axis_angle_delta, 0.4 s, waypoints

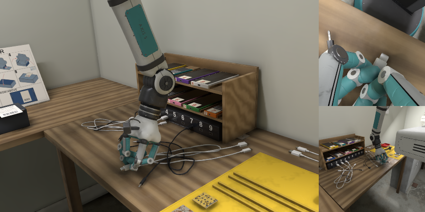R 440 -81 11, -45 -5 -89, 29 93 -20, 13, tips 0 -11 132, -21 7 91, 11 16 131, 13 1 116, 10 -10 115. Base. Camera 159 -779 459, 45 82 -34, 86 -50 -7

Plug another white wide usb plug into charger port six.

position: 0.0 0.1 0.5; rotation: -0.99 0.16 -0.03 0.4; gripper: 0.0; thumb: 0.0 0.7 -0.6; index: 0.1 0.0 0.2; middle: -0.4 -0.7 -0.6; ring: -0.1 -0.6 -0.5; little: 0.2 0.5 -0.5
base: 0.0 0.0 0.0
